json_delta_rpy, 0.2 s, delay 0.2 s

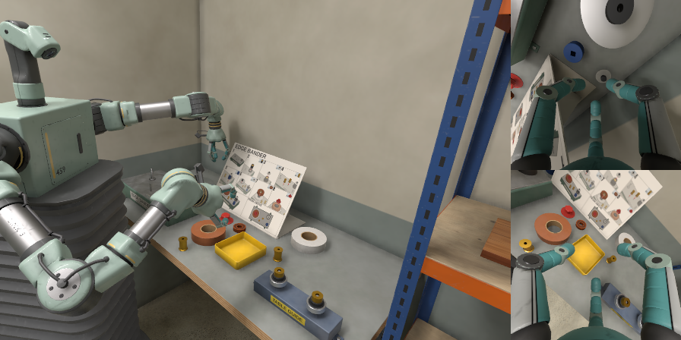R 538 39 1042, 25 78 -57, 95 -30 0, 72, tips 0 -44 147, 38 22 147, -38 22 147. L 391 656 973, 8 1 -100, -54 84 -4, 37, tips 0 26 147, 23 -13 147, -23 -13 147. Base. Camera 701 -774 1486, -8 93 -36, 99 10 5

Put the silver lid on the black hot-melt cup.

{"right": {"grip": 0.50}, "left": {"position": {"x": 23.7, "y": 8.2, "z": -29.0}, "rotation": {"roll": -0.1, "pitch": -0.3, "yaw": -0.6}}}
